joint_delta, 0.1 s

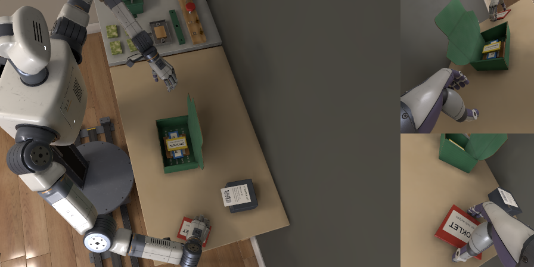R joints 39 31 -27 47 80 -76 -89, 590 -319 794, 1 2 -100, 23 97 2, 96, tips 15 -12 123, 21 106 124, 4 106 126, -13 107 121, -28 104 102. L joints -34 82 -3 129 45 -26 21, 377 299 909, 7 -5 -100, -84 54 -9, 65, tips 15 -7 124, 21 -87 125, 4 -87 125, -13 -87 122, -27 -88 110. Torso joints 781. Base. Camera 523 -508 2268, 3 40 -92, 99 10 8

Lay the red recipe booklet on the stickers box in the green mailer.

R502499499497500497495500t500500501i500500500m500500500r500500500l500499501 L498500501500499500501501t500500500i500499500m500499500r500500500l500498500 B500500500
